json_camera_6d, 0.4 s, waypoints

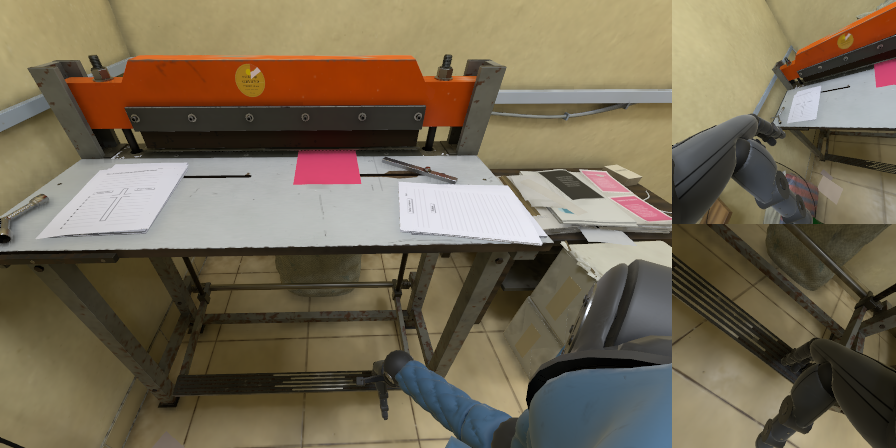R 127 478 818, 1 95 30, -2 -30 95, 96, tips 17 -12 122, 29 101 125, 6 101 125, -18 106 121. L -182 -27 111, 0 77 63, 72 44 -53, 96, tips 17 13 122, 29 -106 123, 6 -107 125, -18 -107 121. Camera 1066, 0 -77 -63
{"right": {"position": [0.127, 0.478, 0.818], "rotation": [-1.000, 0.016, -0.019, -0.023, -0.300, 0.954], "gripper": 0.096, "thumb": [0.017, -0.012, 0.122], "index": [0.029, 0.101, 0.125], "middle": [0.006, 0.101, 0.125], "ring": [-0.018, 0.106, 0.121]}, "left": {"position": [-0.182, -0.027, 0.111], "rotation": [0.689, -0.457, 0.562, 0.724, 0.437, -0.534], "gripper": 0.096, "thumb": [0.017, 0.013, 0.122], "index": [0.029, -0.106, 0.123], "middle": [0.006, -0.107, 0.125], "ring": [-0.018, -0.107, 0.121]}}

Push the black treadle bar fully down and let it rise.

{"right": {"position": [0.127, 0.480, 0.822], "rotation": [-1.000, 0.016, -0.025, -0.029, -0.271, 0.962], "gripper": 0.096, "thumb": [0.017, -0.011, 0.123], "index": [0.030, 0.115, 0.119], "middle": [0.006, 0.122, 0.121], "ring": [-0.018, 0.106, 0.121]}, "left": {"position": [-0.182, -0.027, 0.111], "rotation": [0.689, -0.456, 0.563, 0.725, 0.436, -0.533], "gripper": 0.096, "thumb": [0.017, 0.013, 0.122], "index": [0.029, -0.106, 0.123], "middle": [0.006, -0.107, 0.125], "ring": [-0.018, -0.107, 0.121]}}
